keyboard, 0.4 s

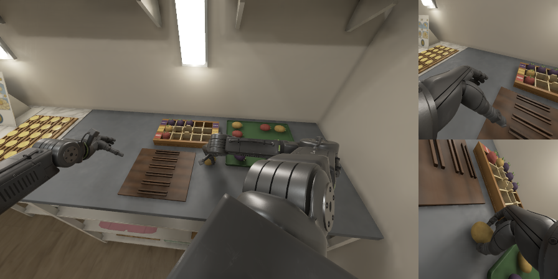R 4 586 453, 16 99 1, -48 7 87, 26, tips 13 12 104, 14 65 105, 5 38 53, -8 35 47, -18 35 42. L -347 439 395, 49 80 36, 66 -7 -75, 81, tips 13 10 103, 18 -89 104, 3 -90 105, -11 -90 102, -24 -88 86. Base. Head -54 45. Camera 1472, 0 71 71, 100 0 0

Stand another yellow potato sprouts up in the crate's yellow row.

R> z9 thumb 0 -5 0 index -1 6 0 middle 0 -2 7 ring 0 -1 5 little 0 -1 4
